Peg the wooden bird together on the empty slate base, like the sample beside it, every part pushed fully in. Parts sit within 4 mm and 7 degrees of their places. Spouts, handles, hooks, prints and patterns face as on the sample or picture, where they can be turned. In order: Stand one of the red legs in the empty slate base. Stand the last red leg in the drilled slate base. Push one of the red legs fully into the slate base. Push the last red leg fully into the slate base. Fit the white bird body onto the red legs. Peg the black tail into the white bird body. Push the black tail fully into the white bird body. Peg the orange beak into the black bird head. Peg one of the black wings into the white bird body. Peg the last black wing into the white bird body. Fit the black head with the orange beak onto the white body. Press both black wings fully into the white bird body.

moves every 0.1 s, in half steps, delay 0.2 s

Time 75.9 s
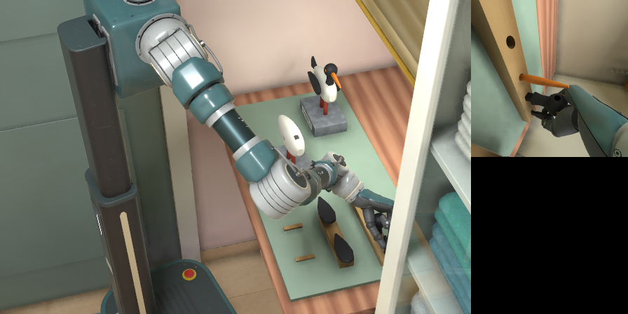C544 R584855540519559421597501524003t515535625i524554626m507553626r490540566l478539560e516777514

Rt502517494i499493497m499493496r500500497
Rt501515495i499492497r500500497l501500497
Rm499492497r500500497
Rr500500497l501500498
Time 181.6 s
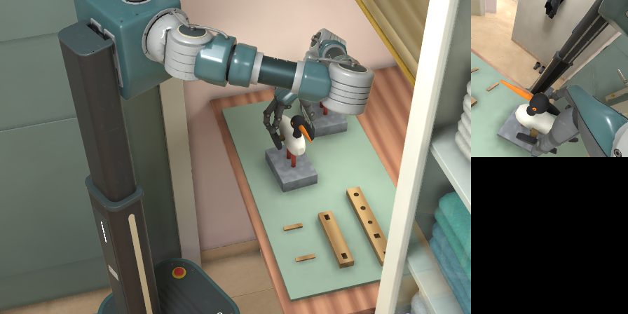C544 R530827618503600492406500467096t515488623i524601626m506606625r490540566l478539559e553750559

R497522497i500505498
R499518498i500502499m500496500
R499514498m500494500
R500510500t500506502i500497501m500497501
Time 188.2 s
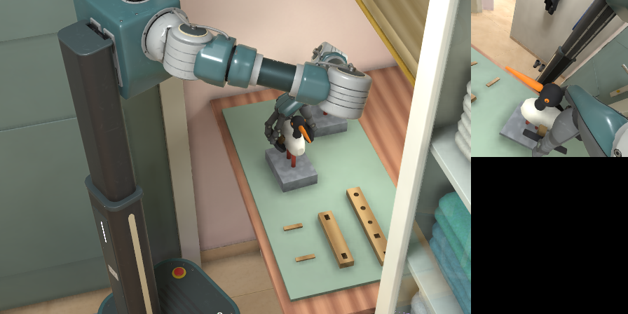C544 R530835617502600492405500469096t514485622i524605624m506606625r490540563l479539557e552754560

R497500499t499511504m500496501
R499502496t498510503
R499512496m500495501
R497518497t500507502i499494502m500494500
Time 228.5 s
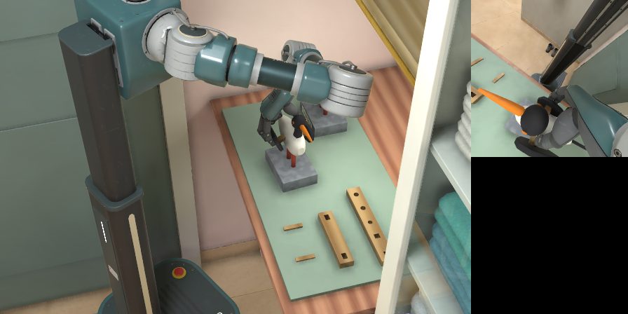C544 R526834616530595497409527468070t515502625i524588626m506586626r490543556l478542551e552751558

R498494501496500512500
R498496501495500510500t500511500
R498496501497500510500
R498496501497500510500t500512500m500495499
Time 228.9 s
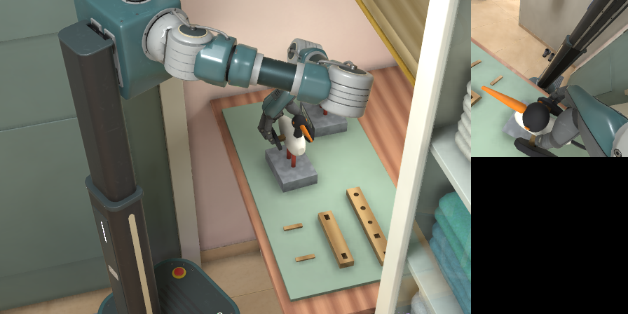C544 R526833616522597495407519468069t515502625i524587625m506586626r490543556l478542551e552751558

R500496500497500510500
R500496500495500510500t500512500i500495500m500494499
R500496500497500510500m500494500e501498508
Rt499512500i500495500m500493500
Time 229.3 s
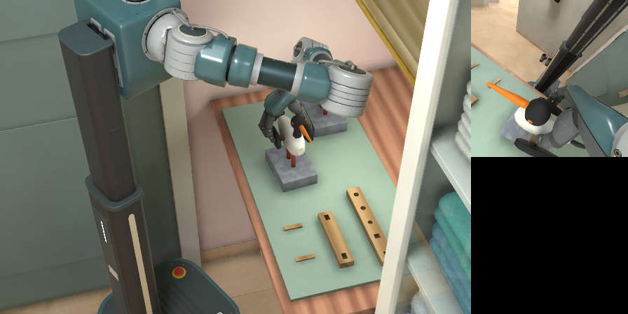C544 R526833616515599493406512468065t515505625i524586625m506584625r490543556l478542551e552751559

R497500499499500503500
Ri500495500
hold
Rt500512500
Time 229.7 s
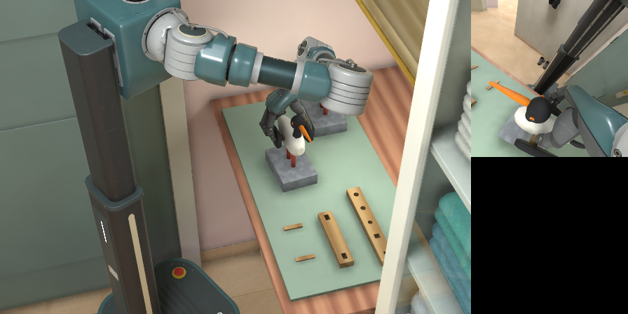C544 R526832616511599491406508468064t515505625i524584626m506583626r490543556l478542551e552751559

hold
hold
hold
hold
hold
hold
hold
hold
hold
hold
Rt501512500
hold
hold
hold
hold
hold
hold
hold
Ri499496500
hold
hold
Ri500496500
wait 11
R497502499501498496500
R497504499501496491500t501521498i500492499m500490498r500500501l500500501
R497506499503496490500t502532496i499486499m500485497
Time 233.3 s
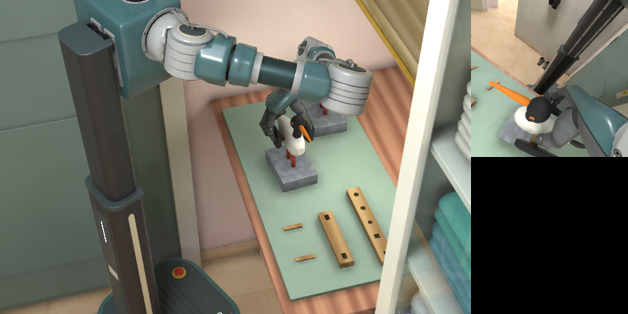C544 R526832616511599491406508468063t515505625i524584626m506583626r490543556l478542551e553751559

R497506499504496492500t502533495i499486499m500485497
R499506498502498495500t502534494i499484498m500483496r500500499
R499506498501498496500l501500499
R499506498t501532494m500487497
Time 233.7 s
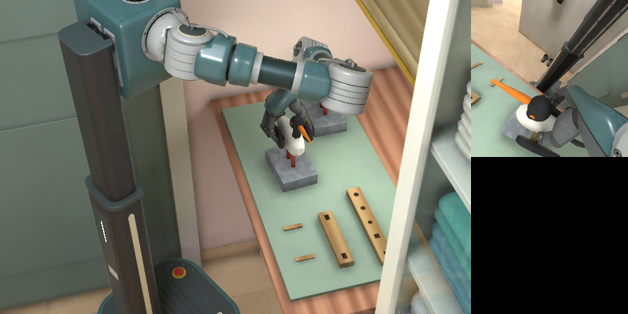C544 R526833616517598494407514465054t516510625i523579625m506578625r490543557l478542552e553751559

R497504499
R498504501
R500504500
R500506500500500500500
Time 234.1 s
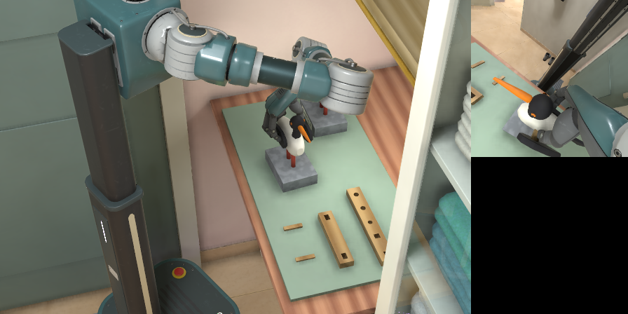C544 R527833616519598494408516465048t515513624i523576625m506576625r490543556l479542551e553750559

hold
hold
hold
hold
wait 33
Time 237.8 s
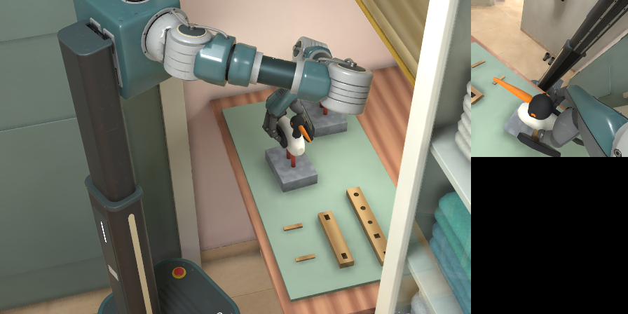C544 R527833616519598494408516465048t515513624i524577625m506576625r490543556l479542551e553750559

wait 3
R497504499
R497502499
R497500499t501522496i500492499m500491498
R497498499t500507500i500497500m500497500
Rt500499500i500501500m500501500
Rt500499500i500501500
R498500501t500499500i500502500m500502500
Rt500498500i500502500m500502500
Ri500502500m500502500
hold
Rt500501500i500501500m500502500r500498503l500499501
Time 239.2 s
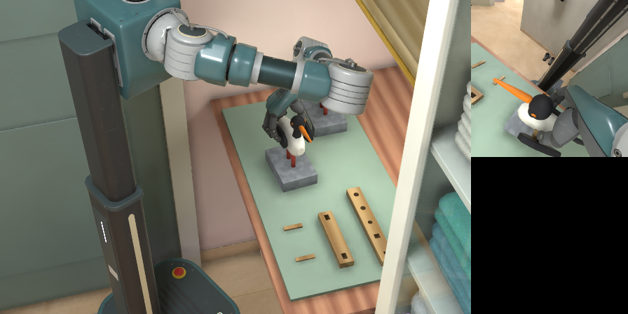C544 R528833616519598494408516465055t515510624i524580625m506579625r490543556l479542551e553750559

Ri500501500r500498506l501498505
Rt500502500r500498506l500499504
Rr500500503l500499503
Rr500500502l500498503
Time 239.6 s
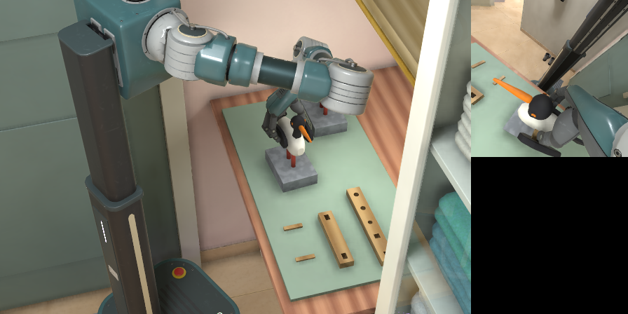C544 R528833616519598494408516465056t515510624i524581625m506581625r490540560l479540554e553750559

Rr500500502
R496494499l500500502
R496482499r500500502
R498472501t500495500i500506500m500506500l500501501
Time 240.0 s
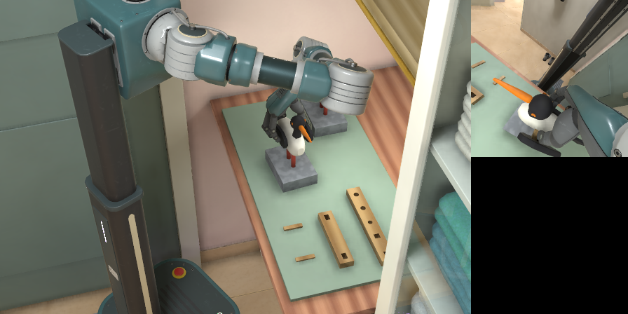C544 R528833616519598494408516465056t515511624i524581625m506582625r490540564l479538557e553750559

R501470502t500489500i500512500m500512500r500500502l501500502
R503474501t500485500i500515500m500516500
R503478501t500485500i500514500m500515500
R503486503499500503500m500509500
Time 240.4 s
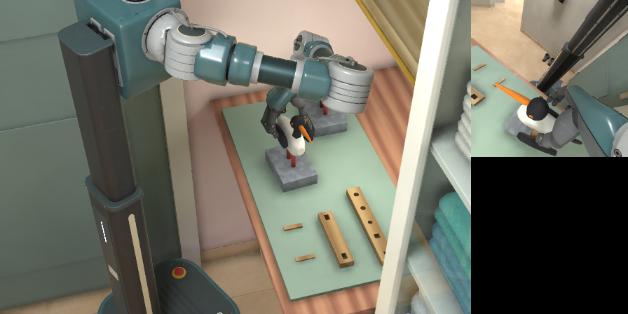C544 R528828616519598494408516465072t515503625i524591626m506591625r490540566l479539559e553749558

R506494504496502508500i500504500
R506498506494502513500
R508498504495500515500
R506498504495500515500
